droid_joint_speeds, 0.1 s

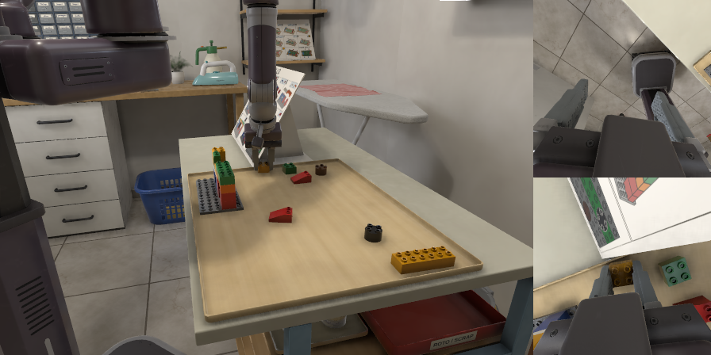R joints 4 70 12 100 -34 -20 -4, 458 -172 27, 26 17 -95, 56 -83 1, 31. L joints 12 8 34 97 0 41 -28, 411 262 311, -1 0 -100, -27 -96 0, 94. Torso joints 825. Base. Camera -341 -677 362, 79 49 -37, 52 -85 -2

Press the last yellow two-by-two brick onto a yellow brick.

[-0.28, -0.79, 0.44, 0.35, 1.72, 0.20, -1.64, 0.80, -0.01, -0.01, 0.00, 0.01, 0.00, 0.00, 0.01, 0.00, 0.000, 0.000, 0.000, 0.00]
